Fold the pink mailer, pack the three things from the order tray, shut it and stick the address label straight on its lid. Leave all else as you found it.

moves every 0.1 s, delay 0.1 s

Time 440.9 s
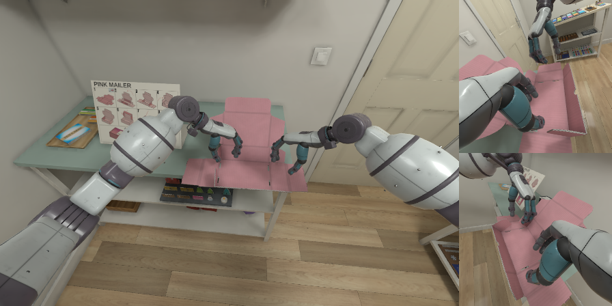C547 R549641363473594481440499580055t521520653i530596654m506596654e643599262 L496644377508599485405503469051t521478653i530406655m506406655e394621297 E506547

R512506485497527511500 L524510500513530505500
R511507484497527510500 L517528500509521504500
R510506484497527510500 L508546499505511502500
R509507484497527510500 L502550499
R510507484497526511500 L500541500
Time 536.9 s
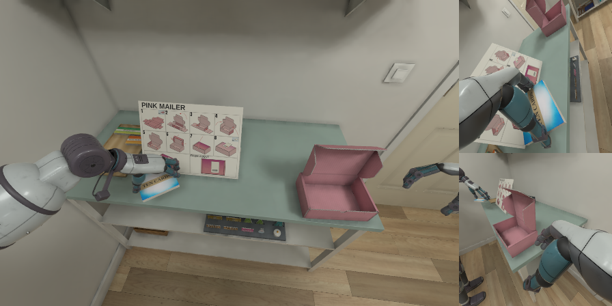C547 R659641331452582468445500583091t521502654i530614655m505614655e664578226 L438643345489598518413500452119t522514652i530370653m505372654e341600242 E506547

L567500487500511499500e538541532
L567500488500510499500e542540532
L567500488499510500500e543537533
L567499488500511500500t499478505i500514504e546532534
L567500487500511499500
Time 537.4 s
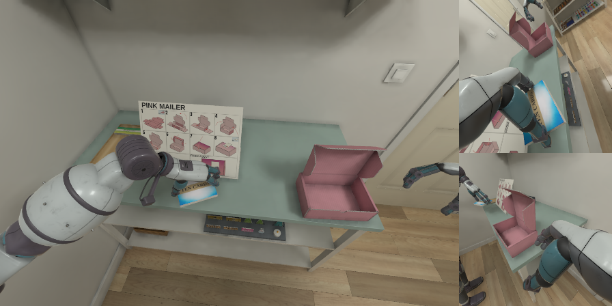C547 R659641331452582468445500583091t521502654i530614655m505614655e664578226 L472643339493598520405499469119t522514652i530370653m505372655e361620259 E506547

L566499487500510499500
L566499488500510499500
L566500488500510500500
L567500488499511500500
L566499488500511499500e557515526
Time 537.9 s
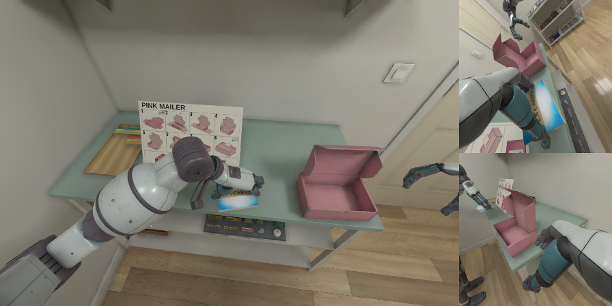C547 R659641331452582468445500583091t521502654i530614655m505614655e664578226 L507643333496598521401499487119t521515651i530370654m505372655e387633276 E506547

L566499487500510499500e558513522
L566500487500510499500e558510521
L567499489500509499500e558505520
L567501493e559505516
L567502496e561503512
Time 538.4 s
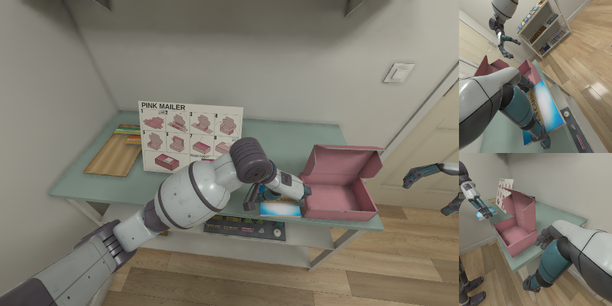C547 R659641331452582468445500583091t521502654i530614655m505614655e664578226 L542643327500598521400499504119t521515651i530370654m505372655e417638289 E506547

L567503497
L568502497
L568502498
L565504504
L560504520
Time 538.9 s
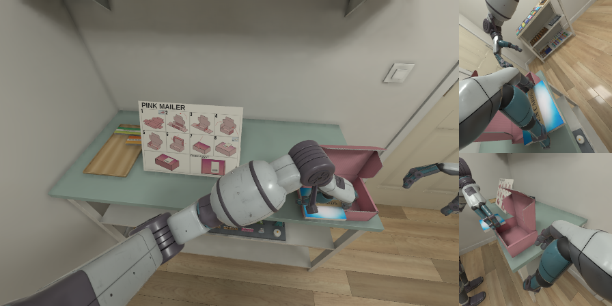C547 R659641331452582468445500584091t521502654i530614655m505614655e664578226 L577644326500598520400499504119t521515651i530370654m505372655e449638295 E506547

L550508533e532470528
L531517539e512470531
L512527536
L502535520
L499535507
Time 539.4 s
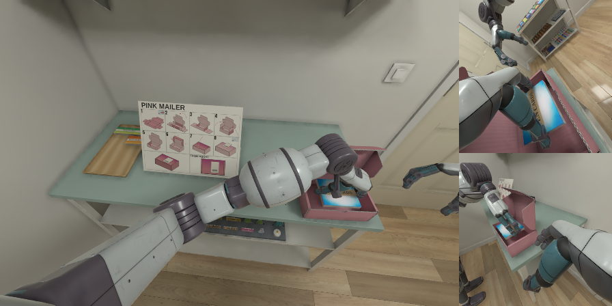C547 R659642331452582468445500584091t521502654i530614655m505614655e664578226 L595653341500598520400499504119t521515651i530370654m505372655e465627305 E506547

L498532501
L498527501
L499520501t500476505i500513503m501507500
L500514500
hold
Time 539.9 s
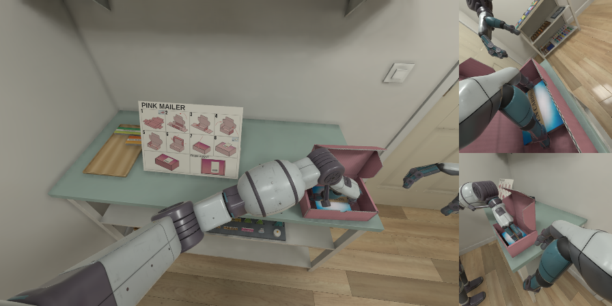C547 R659641331452582469445500584091t521502654i530614655m505614655e664578226 L595667342501598521400500504119t520515651i530371654m506372654e463631301 E506547

hold
L499500500
Lt502475506i499511503m500505501
hold
Lt502477506i499510503
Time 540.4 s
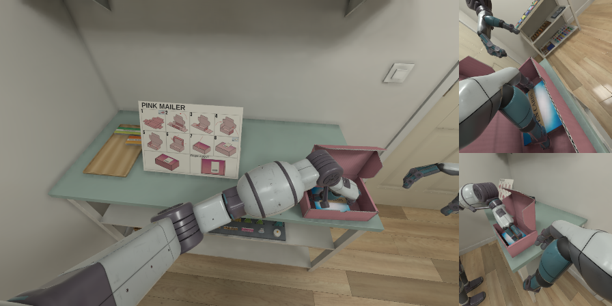C547 R659641331452582469445500584091t521502654i530614655m505614655e664578226 L595668342501598521400500504119t520516651i530371654m506373655e463632301 E506547

Lt500490503i500504501m500502500
Lt499500500i500499500m500500499
Lt499501500
Lt499502500i500499500m500499500
Li500498499m500498500
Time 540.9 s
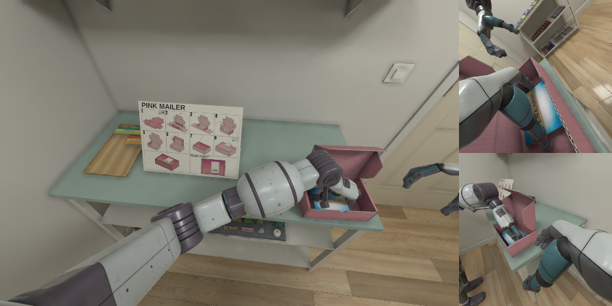C547 R659641331452582469445500584091t521502654i530614655m505614655e664578226 L595668342501598521400500504119t520518650i530371654m506372654e463632301 E506547

Lt500502499i500497499m500497500
Lt501503497i500493497m500493497
Lt501505497i500493496m500492496
Lt501502499i500493496m500494497
hold
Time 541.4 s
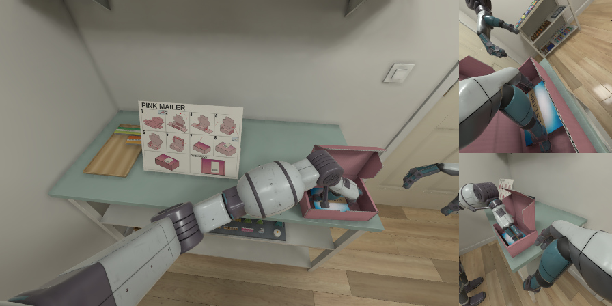C547 R659641331452582469445500584091t521502654i530614655m505614655e664578226 L595668342501598521400500504119t521523647i529367652m506364651e463632301 E506547

hold
Lt500500499
Lt500499500
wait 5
L500498500
L500496500
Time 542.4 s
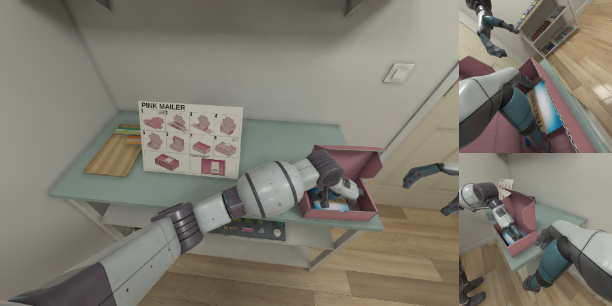C547 R659641331452582469445500584091t521502654i530614655m505614655e664578226 L595668342501598521400500504119t521521648i529365651m506363650e463632301 E506547

L500487500
L500475499
L500462498
L500455497e502482518
L500465497e500482518
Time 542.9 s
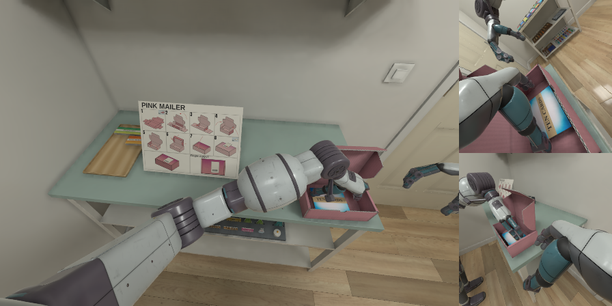C547 R659641331452582469445500584091t521502654i530614655m505614655e664578226 L595656341501598521400500504119t521521648i529365651m506363650e463629303 E506547

L500483499
hold
hold
L494491476t500498501i501499500
L486483454t500494503i500509503m500504502
